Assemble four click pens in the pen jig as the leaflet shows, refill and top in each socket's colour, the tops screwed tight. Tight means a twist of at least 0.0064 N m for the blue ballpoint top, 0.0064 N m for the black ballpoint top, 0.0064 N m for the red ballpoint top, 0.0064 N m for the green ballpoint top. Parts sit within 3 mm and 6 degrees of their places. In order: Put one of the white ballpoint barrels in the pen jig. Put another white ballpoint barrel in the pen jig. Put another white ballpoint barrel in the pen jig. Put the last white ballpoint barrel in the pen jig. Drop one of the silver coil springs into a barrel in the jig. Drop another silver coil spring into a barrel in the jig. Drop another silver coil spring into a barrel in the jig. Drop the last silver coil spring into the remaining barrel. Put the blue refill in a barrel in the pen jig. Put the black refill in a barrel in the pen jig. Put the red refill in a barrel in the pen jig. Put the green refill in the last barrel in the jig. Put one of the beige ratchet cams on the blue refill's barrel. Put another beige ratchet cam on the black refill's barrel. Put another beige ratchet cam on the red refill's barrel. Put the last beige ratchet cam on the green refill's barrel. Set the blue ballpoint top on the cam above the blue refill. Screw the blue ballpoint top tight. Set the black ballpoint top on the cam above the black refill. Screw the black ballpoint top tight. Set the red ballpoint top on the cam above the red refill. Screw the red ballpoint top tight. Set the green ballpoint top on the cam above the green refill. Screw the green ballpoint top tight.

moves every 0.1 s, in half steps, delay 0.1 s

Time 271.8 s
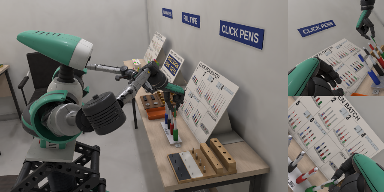C523 R521617485505600495591497541001t515534624i517555626m506545563r490543556l478542551e466572397 L500625560551574455437567540008t515465625i521442625m504441626r488441622l472439610e384599623

R496510500503500492500
R494510499505500491500
R494510497505500489500
R496512496505500489500e489506487
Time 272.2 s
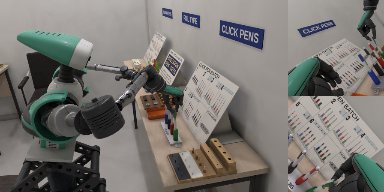C523 R521618485510599498591491541001t515534624i517555626m506545563r490543556l478542551e465574395 L500626560551574455437567540008t515465625i521442625m504441626r488441622l472439610e384599623

R496512498505500491500
R496510500503500494500
R496506500
R496504498
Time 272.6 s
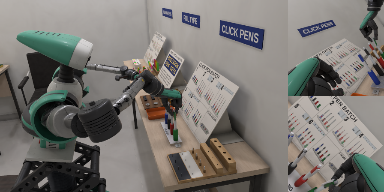C523 R520621485516599501590485541001t515534624i517555626m506545563r490543556l478542551e463575392 L500625560551574455437567540008t515465625i521442625m504441626r488441622l472439610e384599623

R494502497
R492502497
R496500498500500504500t502509497i501492497
R504502500497500510500
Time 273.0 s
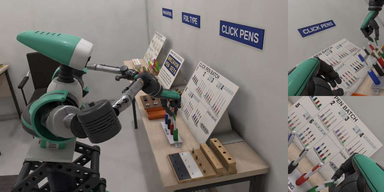C523 R519621484516599501590485541001t515534624i517555626m506545563r490543556l478542551e463576392 L500625560551574455437567540008t515465625i521442625m504441626r488441622l472439610e384599623

R510502503494500513500
R511502505492500515500
R511500505492500513500
R506504505
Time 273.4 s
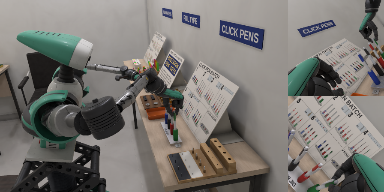C523 R521622485507600497591495541001t516535624i516556625m506545563r490543556l478542551e465574395 L500626560551574455437567540008t515465625i521442625m504441626r488441622l472439610e384599623

R502508502500506502500
R500506500500538500500e511482523
R500502500500568500500
R500502502500558498500
